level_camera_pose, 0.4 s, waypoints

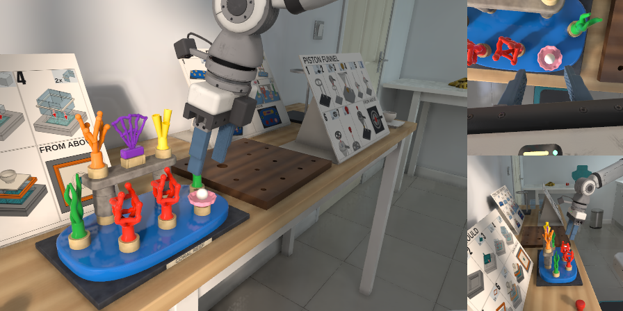R -33 182 482, -21 97 13, 51 0 86, 53. Base. Camera 1161, 1 34 94, 100 -4 0
R492546370479597513551500586053 B500500500

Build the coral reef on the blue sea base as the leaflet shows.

R493527357490599505551501586090
